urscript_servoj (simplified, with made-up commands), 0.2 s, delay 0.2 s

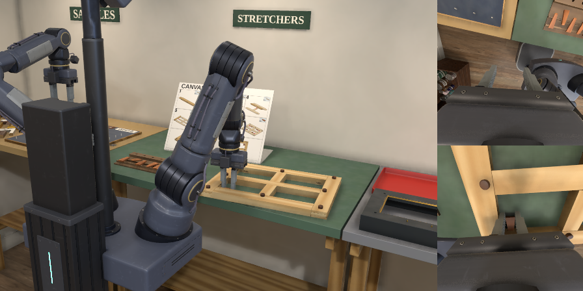R joints 4 9 12 128 -29 51 19, 322 -211 14, -1 -1 -100, 15 -99 1, 21. L joints -27 -31 -24 100 -34 108 2, 201 398 240, 0 0 -100, 12 -99 0, 59. Torso joints 453. Base. Camera -840 -816 560, 83 46 -30, 49 -87 2
right: servoj([0.0761, 0.1539, 0.2131, 2.2290, -0.5100, 0.8911, 0.3320])
right: rq_move(207)
left: servoj([-0.4669, -0.5413, -0.4147, 1.7530, -0.5881, 1.8780, 0.0392])
left: rq_move(119)
set_torso([0.453])
set_base([0.000, 0.000, 0.0000])

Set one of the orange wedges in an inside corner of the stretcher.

right: servoj([0.0772, 0.1459, 0.2130, 2.2343, -0.5062, 0.8927, 0.3285])
right: rq_move(213)
set_base([0.000, 0.000, -0.0001])
